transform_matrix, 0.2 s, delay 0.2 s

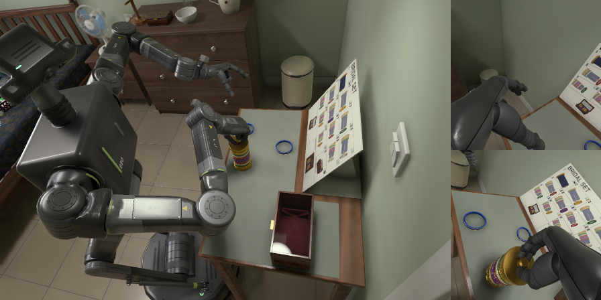R 401 130 147, 0 2 -100, 93 37 1, 12, tips 14 31 124, 25 57 125, 7 59 125, -10 43 56, -22 42 51. L 439 374 203, 58 -35 -74, -58 -81 -8, 95, tips 15 8 124, 24 -101 126, 6 -102 125, -10 -40 66, -21 -39 60. Camera 430 -557 915, -8 64 -76, 98 -9 -18
right matrix: -0.374 0.927 0.003 0.401 0.927 0.374 0.016 0.130 0.013 0.009 -1.000 0.147; gripper: 0.012; thumb: 0.014 0.031 0.124; index: 0.025 0.057 0.125; middle: 0.007 0.059 0.125; ring: -0.010 0.043 0.056; little: -0.022 0.042 0.051
left matrix: 0.571 -0.583 0.579 0.439 -0.475 -0.809 -0.346 0.374 0.670 -0.078 -0.739 0.203; gripper: 0.095; thumb: 0.015 0.008 0.124; index: 0.024 -0.101 0.126; middle: 0.006 -0.102 0.125; ring: -0.010 -0.040 0.066; little: -0.021 -0.039 0.060

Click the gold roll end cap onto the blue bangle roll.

right matrix: -0.375 0.927 -0.001 0.400 0.927 0.374 0.012 0.131 0.011 0.003 -1.000 0.152; gripper: 0.000; thumb: 0.018 0.061 0.111; index: 0.021 0.044 0.120; middle: 0.006 0.045 0.118
left matrix: 0.572 -0.582 0.578 0.441 -0.475 -0.809 -0.346 0.375 0.669 -0.077 -0.740 0.202; gripper: 0.094; thumb: 0.015 0.008 0.125
